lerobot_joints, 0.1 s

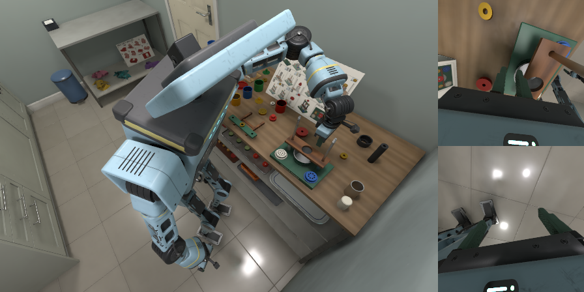R joints 19 23 -73 40 25 -20 51, 118 -301 393, 0 0 -100, -2 -100 0, 110. L joints 123 43 -119 99 -82 71 28, 499 250 972, 1 2 -100, -42 -91 -2, 21. Torso joints 476. Base. Camera 349 -409 1716, -28 53 -80, 92 38 -8
{"right_j1.pos": 19.0, "right_j2.pos": 22.7, "right_j3.pos": -73.0, "right_j4.pos": 39.5, "right_j5.pos": 25.1, "right_j6.pos": -19.9, "right_j7.pos": 51.4, "right_grip.pos": 100, "left_j1.pos": 122.9, "left_j2.pos": 42.7, "left_j3.pos": -118.5, "left_j4.pos": 99.0, "left_j5.pos": -81.9, "left_j6.pos": 71.4, "left_j7.pos": 27.6, "left_grip.pos": 19, "t1.pos": 476.1, "forward.pos": 0.0, "left.pos": 0.0, "turn_left.pos": 0.0}

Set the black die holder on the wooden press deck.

{"right_j1.pos": 19.0, "right_j2.pos": 22.6, "right_j3.pos": -73.1, "right_j4.pos": 39.3, "right_j5.pos": 25.2, "right_j6.pos": -19.7, "right_j7.pos": 51.3, "right_grip.pos": 100, "left_j1.pos": 122.3, "left_j2.pos": 44.0, "left_j3.pos": -119.3, "left_j4.pos": 92.3, "left_j5.pos": -83.5, "left_j6.pos": 66.7, "left_j7.pos": 25.3, "left_grip.pos": 19, "t1.pos": 476.2, "forward.pos": 0.1, "left.pos": 0.1, "turn_left.pos": 0.0}
